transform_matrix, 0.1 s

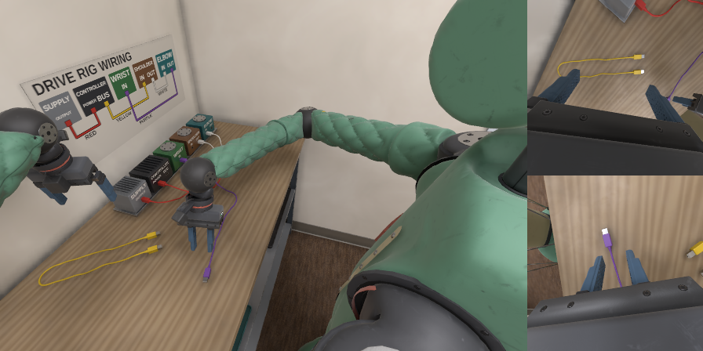R 531 150 903, -19 28 -94, 81 58 1, 36. L 757 302 1052, 13 -12 -98, -68 -74 0, 110. Base. Camera 137 334 1485, 52 -57 -64, -74 -67 0
right matrix: -0.551 0.813 -0.187 0.531 0.763 0.582 0.281 0.150 0.337 0.012 -0.942 0.903; gripper: 0.036
left matrix: 0.725 -0.677 0.127 0.757 -0.666 -0.736 -0.120 0.302 0.175 0.002 -0.985 1.052; gripper: 0.110
base: 0.000 0.000 0.000

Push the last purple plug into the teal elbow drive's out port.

right matrix: -0.571 0.796 -0.201 0.506 0.747 0.606 0.275 0.164 0.341 0.007 -0.940 0.894
left matrix: 0.725 -0.677 0.127 0.757 -0.667 -0.736 -0.119 0.301 0.174 0.001 -0.985 1.053
